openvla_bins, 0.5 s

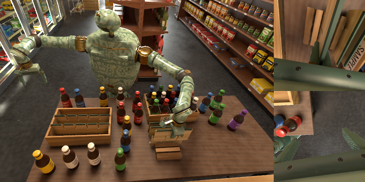R -647 -55 949, -5 75 66, -96 14 -23, 110. L 197 249 833, -6 75 66, -9 -66 74, 4. Base. Camera 898, 6 -75 -66

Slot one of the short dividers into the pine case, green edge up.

128 128 128 128 128 128 255 119 120 123 128 133 133 0 128 128 128
